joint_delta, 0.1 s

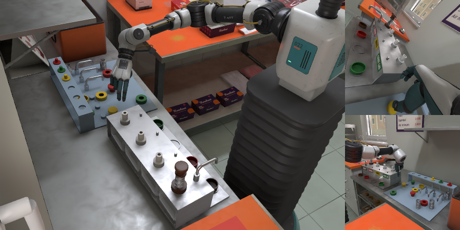R joints -1 72 85 109 -54 -61, 433 -508 940, 17 6 -98, 73 66 17, 63, tips 15 8 124, 24 85 125, 6 86 125, -10 40 66, -21 39 59. Torso joints 395. Base. Camera 1085 408 1834, -54 -52 -67, -74 67 7

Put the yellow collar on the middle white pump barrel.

R484503499465561594501t500500500i500500500m500500500r500500500l500500499 B500500500
